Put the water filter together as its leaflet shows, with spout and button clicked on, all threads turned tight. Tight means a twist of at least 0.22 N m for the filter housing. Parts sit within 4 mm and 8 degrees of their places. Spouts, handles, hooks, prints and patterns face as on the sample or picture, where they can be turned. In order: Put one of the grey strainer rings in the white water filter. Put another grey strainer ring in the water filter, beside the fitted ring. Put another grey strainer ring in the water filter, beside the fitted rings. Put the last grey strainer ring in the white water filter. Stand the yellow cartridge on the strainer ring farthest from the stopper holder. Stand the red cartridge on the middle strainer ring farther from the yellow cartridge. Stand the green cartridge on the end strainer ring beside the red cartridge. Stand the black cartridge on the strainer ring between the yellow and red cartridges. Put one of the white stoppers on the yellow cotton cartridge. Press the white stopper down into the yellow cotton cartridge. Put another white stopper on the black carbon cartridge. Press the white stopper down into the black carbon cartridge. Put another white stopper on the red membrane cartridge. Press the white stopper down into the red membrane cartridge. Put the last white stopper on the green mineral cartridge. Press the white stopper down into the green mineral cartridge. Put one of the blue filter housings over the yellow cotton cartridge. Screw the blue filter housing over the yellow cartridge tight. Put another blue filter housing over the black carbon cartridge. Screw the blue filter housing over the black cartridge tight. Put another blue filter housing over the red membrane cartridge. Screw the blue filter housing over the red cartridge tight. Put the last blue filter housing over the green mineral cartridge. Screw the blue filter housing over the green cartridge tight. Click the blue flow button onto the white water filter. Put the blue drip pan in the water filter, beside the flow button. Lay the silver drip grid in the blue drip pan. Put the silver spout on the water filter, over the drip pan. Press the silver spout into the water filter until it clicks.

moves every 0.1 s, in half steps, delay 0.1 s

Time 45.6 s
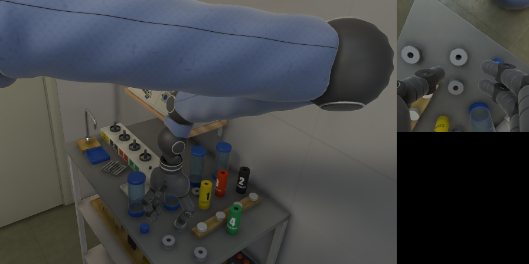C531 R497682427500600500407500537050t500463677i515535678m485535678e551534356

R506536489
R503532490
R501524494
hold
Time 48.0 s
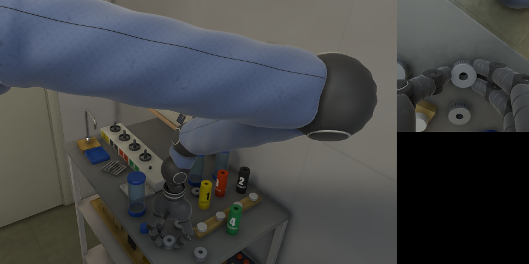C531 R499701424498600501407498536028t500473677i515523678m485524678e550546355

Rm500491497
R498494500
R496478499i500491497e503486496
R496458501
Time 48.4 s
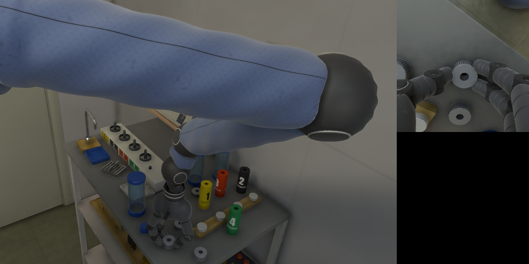C531 R499700424498600501407498536026t500475676i515523678m485524678e550546355

R494432511
R491412523
R484404540e502462512
R480406556e499460536
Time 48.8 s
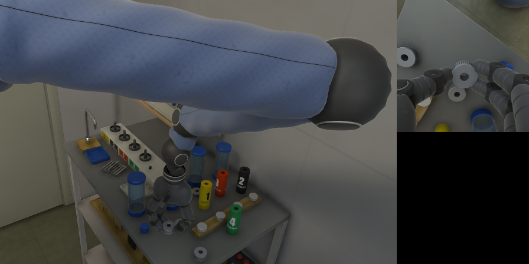C531 R498686428498600502407497536025t500475676i515523678m485524678e551540353

R474410569
R471416577
R466426580
R461432585
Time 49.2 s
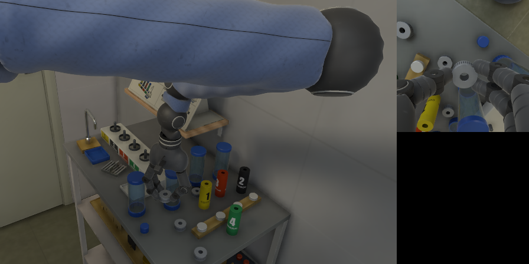C531 R493668442498600502407497536025t500475676i515523678m485524678e550532362

R455448588e478478592
R450460594e471480603
R445474597
R447486599
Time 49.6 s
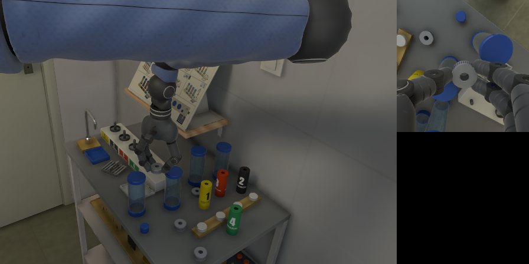C531 R483658462498600501407498536025t500475676i515523678m485524678e546527381

R445498599
R445502599
R445504599e450510596
R445508597e446510593
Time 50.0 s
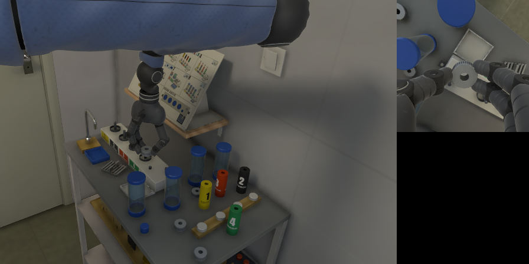C531 R473658483498600501407498536025t500475676i515523678m485524678e537528403

R443510597e442512591
R445512597e439518588
R445510599e435518583
R445512597e431516581
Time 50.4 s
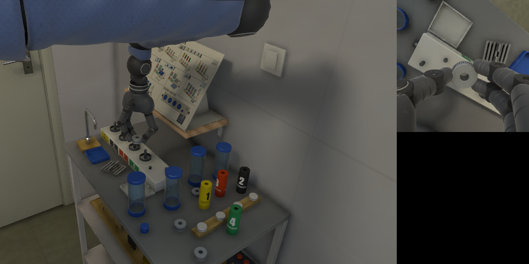C531 R461661504498600500407498536025t500475676i515523678m485523678e524530423

R445514597
R445516597
R445514597
R445516597
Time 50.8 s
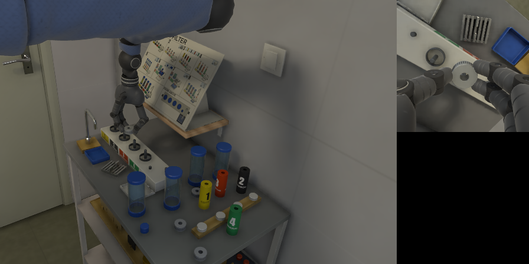C531 R450665525498600500407498536025t500475676i515523678m485523678e508534440

R445516597
R445518597e398524572
R445518597e391522569
R448520595
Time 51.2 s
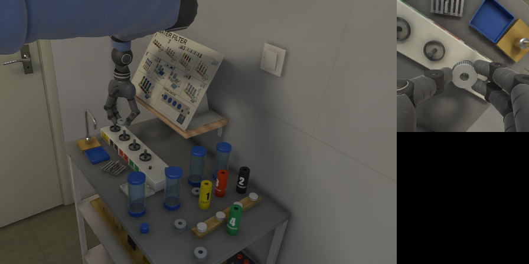C531 R439669546498600500407498536025t500475676i515523678m485523678e489539455

R450520590
R456524578
R467520558
R481514536
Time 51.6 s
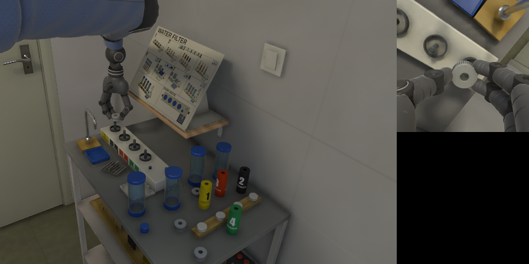C531 R429674564497600500407497536025t500475676i515523678m485523678e465544467

R492506515
hold
hold
hold
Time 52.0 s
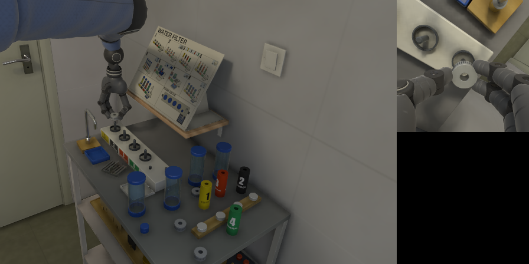C531 R428676568498600501407498536025t500475676i515523678m485524678e458547469

R496506499
R496516497
R496524497
R500526498
